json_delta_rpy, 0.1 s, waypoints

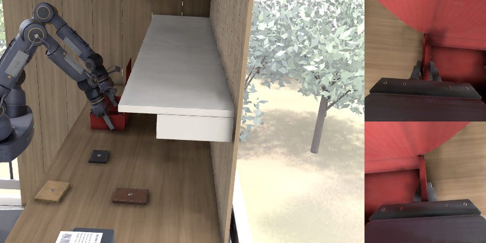R 541 -73 20, 46 -7 -89, -14 -99 0, 9. L 556 147 50, 46 -8 -89, -14 -99 2, 21. Base. Camera 584 -1994 836, 13 92 -38, 99 -12 5

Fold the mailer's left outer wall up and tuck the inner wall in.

{"right": {"position": {"x": 2.3, "y": 0.1, "z": -9.5}, "rotation": {"roll": -0.5, "pitch": -2.2, "yaw": 0.0}, "grip": 0.06}, "left": {"position": {"x": 1.8, "y": 2.2, "z": -4.0}, "rotation": {"roll": -0.2, "pitch": 0.5, "yaw": 0.4}, "grip": 0.17}, "base": {"forward": 0.4, "left": 0.5, "turn_left": 0.0}}
